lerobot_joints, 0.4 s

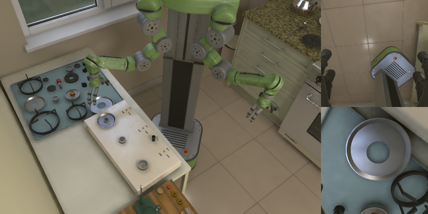R joints 55 -30 65 75 124 147 71, 286 -465 903, 3 5 -100, 100 -8 3, 126, tips 19 -91 135, 18 92 135, -18 91 135, -18 -91 135. L joints 65 -34 84 64 62 -150 128, 228 515 956, 0 0 -100, 66 -75 0, 126, tips 18 74 147, 18 -74 147, -18 -74 147, -18 74 147. Torso joints 754. Base. Camera 1433 174 2235, -65 -14 -75, -24 97 3
{"right_j1.pos": 55.1, "right_j2.pos": -29.5, "right_j3.pos": 65.2, "right_j4.pos": 75.3, "right_j5.pos": 124.3, "right_j6.pos": 146.9, "right_j7.pos": 71.4, "right_grip.pos": 100, "right_thumb_x.pos": 18.9, "right_thumb_y.pos": -91.2, "right_thumb_z.pos": 134.9, "right_index_x.pos": 18.4, "right_index_y.pos": 91.6, "right_index_z.pos": 135.3, "right_middle_x.pos": -18.4, "right_middle_y.pos": 91.4, "right_middle_z.pos": 135.1, "right_ring_x.pos": -18.4, "right_ring_y.pos": -91.2, "right_ring_z.pos": 135.3, "left_j1.pos": 64.9, "left_j2.pos": -34.5, "left_j3.pos": 83.6, "left_j4.pos": 64.4, "left_j5.pos": 61.5, "left_j6.pos": -150.0, "left_j7.pos": 128.5, "left_grip.pos": 100, "left_thumb_x.pos": 18.4, "left_thumb_y.pos": 74.0, "left_thumb_z.pos": 146.6, "left_index_x.pos": 18.4, "left_index_y.pos": -74.1, "left_index_z.pos": 146.5, "left_middle_x.pos": -18.4, "left_middle_y.pos": -74.1, "left_middle_z.pos": 146.5, "left_ring_x.pos": -18.4, "left_ring_y.pos": 74.1, "left_ring_z.pos": 146.5, "t1.pos": 754.1, "forward.pos": 0.0, "left.pos": 0.0, "turn_left.pos": 0.0}

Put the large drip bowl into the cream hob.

{"right_j1.pos": 55.1, "right_j2.pos": -27.3, "right_j3.pos": 61.4, "right_j4.pos": 78.1, "right_j5.pos": 124.5, "right_j6.pos": 148.9, "right_j7.pos": 84.1, "right_grip.pos": 100, "right_thumb_x.pos": 18.9, "right_thumb_y.pos": -91.1, "right_thumb_z.pos": 135.0, "right_index_x.pos": 18.4, "right_index_y.pos": 91.7, "right_index_z.pos": 135.2, "right_middle_x.pos": -18.4, "right_middle_y.pos": 91.8, "right_middle_z.pos": 134.9, "right_ring_x.pos": -18.4, "right_ring_y.pos": -91.3, "right_ring_z.pos": 135.2, "left_j1.pos": 64.9, "left_j2.pos": -34.5, "left_j3.pos": 83.6, "left_j4.pos": 64.4, "left_j5.pos": 61.5, "left_j6.pos": -149.9, "left_j7.pos": 128.4, "left_grip.pos": 100, "left_thumb_x.pos": 18.4, "left_thumb_y.pos": 74.0, "left_thumb_z.pos": 146.6, "left_index_x.pos": 18.4, "left_index_y.pos": -74.1, "left_index_z.pos": 146.5, "left_middle_x.pos": -18.4, "left_middle_y.pos": -74.1, "left_middle_z.pos": 146.5, "left_ring_x.pos": -18.4, "left_ring_y.pos": 74.1, "left_ring_z.pos": 146.5, "t1.pos": 754.1, "forward.pos": 0.0, "left.pos": 0.1, "turn_left.pos": 0.0}
